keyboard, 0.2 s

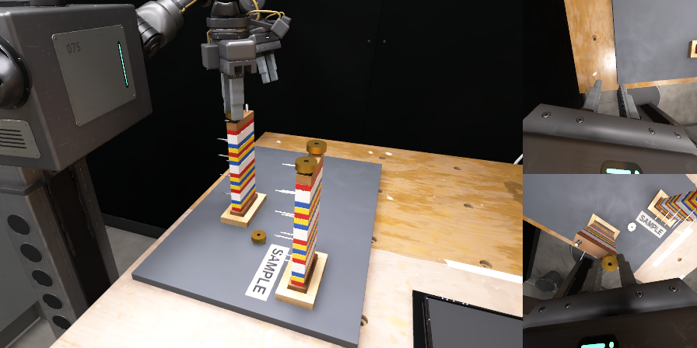R -51 184 580, 0 100 0, 41 0 -91, 28. L 23 217 993, 24 95 -18, -62 0 -79, 29. Base. Camera 436, 0 48 88, 100 1 0

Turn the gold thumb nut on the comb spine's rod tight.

R> e26 x10
